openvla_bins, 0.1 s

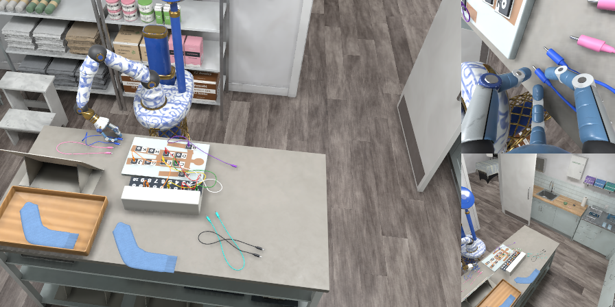R -647 -99 2389, 69 59 43, -69 33 65, 24, tips 0 -20 146, 17 10 147, -17 10 147. Base. Camera 1796, 1 -65 -76

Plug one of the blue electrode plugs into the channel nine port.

128 129 130 128 128 128 43 128 128 128 128 128 128 128 128 128 128 128 128
